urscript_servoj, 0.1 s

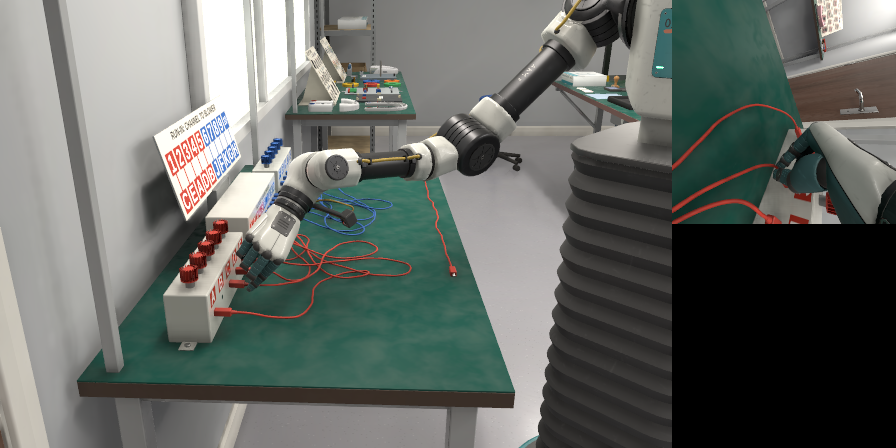R joints 35 23 58 38 -49 -75, 637 -439 43, 40 -40 -82, 71 70 0, 0, tips 15 40 125, 17 51 126, 6 43 69, -10 40 62, -21 39 56. Torso joints 387. Base. Camera 1160 373 507, -62 -70 -35, -74 67 -1
servoj([0.6051, 0.4014, 1.0193, 0.6696, -0.8522, -1.3143])
rq_move(255)
set_thumb([0.015, 0.040, 0.125])
set_index([0.017, 0.051, 0.126])
set_middle([0.006, 0.043, 0.069])
set_ring([-0.010, 0.040, 0.062])
set_little([-0.021, 0.039, 0.056])
set_torso([0.387])
set_base([0.000, 0.000, 0.0000])

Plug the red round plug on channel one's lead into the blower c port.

servoj([0.6156, 0.4093, 0.9988, 0.6854, -0.8488, -1.3317])
set_thumb([0.016, 0.057, 0.119])
set_index([0.020, 0.037, 0.120])
set_middle([0.006, 0.043, 0.067])
set_ring([-0.010, 0.040, 0.059])
set_little([-0.021, 0.040, 0.054])
set_base([0.000, 0.000, -0.0002])
